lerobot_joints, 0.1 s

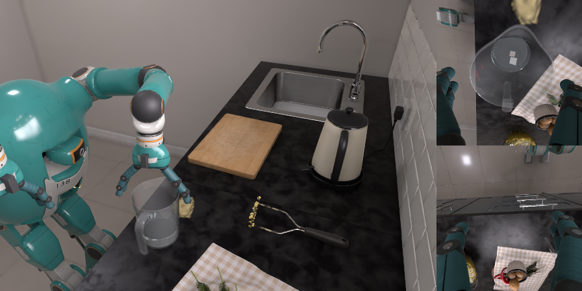R joints 130 104 -75 115 119 -109 -45, 370 -352 212, 1 0 -100, 0 100 0, 126, tips 0 -75 146, 12 74 147, -12 74 147. L joints 128 23 -71 60 -77 93 76, 531 -112 141, 3 -14 -99, 99 16 1, 126, tips 0 87 138, 12 -87 139, -12 -87 139. Torso joints 414. Camera 907 -645 712, -30 78 -55, 93 36 0
{"right_j1.pos": 130.3, "right_j2.pos": 103.6, "right_j3.pos": -74.6, "right_j4.pos": 114.7, "right_j5.pos": 119.5, "right_j6.pos": -109.1, "right_j7.pos": -45.1, "right_grip.pos": 100, "right_thumb_x.pos": 0.0, "right_thumb_y.pos": -74.9, "right_thumb_z.pos": 145.6, "right_index_x.pos": 11.5, "right_index_y.pos": 73.7, "right_index_z.pos": 146.7, "right_middle_x.pos": -11.5, "right_middle_y.pos": 73.6, "right_middle_z.pos": 146.7, "left_j1.pos": 127.6, "left_j2.pos": 22.8, "left_j3.pos": -71.0, "left_j4.pos": 60.1, "left_j5.pos": -77.3, "left_j6.pos": 93.0, "left_j7.pos": 76.0, "left_grip.pos": 100, "left_thumb_x.pos": 0.0, "left_thumb_y.pos": 87.2, "left_thumb_z.pos": 137.9, "left_index_x.pos": 11.5, "left_index_y.pos": -86.5, "left_index_z.pos": 138.8, "left_middle_x.pos": -11.5, "left_middle_y.pos": -86.5, "left_middle_z.pos": 138.8, "t1.pos": 413.8}

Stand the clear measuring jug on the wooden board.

{"right_j1.pos": 130.3, "right_j2.pos": 103.7, "right_j3.pos": -74.6, "right_j4.pos": 114.7, "right_j5.pos": 119.5, "right_j6.pos": -109.1, "right_j7.pos": -45.1, "right_grip.pos": 100, "right_thumb_x.pos": 0.0, "right_thumb_y.pos": -74.9, "right_thumb_z.pos": 145.6, "right_index_x.pos": 11.5, "right_index_y.pos": 73.6, "right_index_z.pos": 146.8, "right_middle_x.pos": -11.5, "right_middle_y.pos": 73.6, "right_middle_z.pos": 146.8, "left_j1.pos": 126.7, "left_j2.pos": 22.9, "left_j3.pos": -71.4, "left_j4.pos": 61.1, "left_j5.pos": -77.8, "left_j6.pos": 92.0, "left_j7.pos": 76.4, "left_grip.pos": 100, "left_thumb_x.pos": 0.0, "left_thumb_y.pos": 86.4, "left_thumb_z.pos": 138.5, "left_index_x.pos": 11.5, "left_index_y.pos": -85.0, "left_index_z.pos": 139.5, "left_middle_x.pos": -11.5, "left_middle_y.pos": -85.0, "left_middle_z.pos": 139.5, "t1.pos": 413.8}
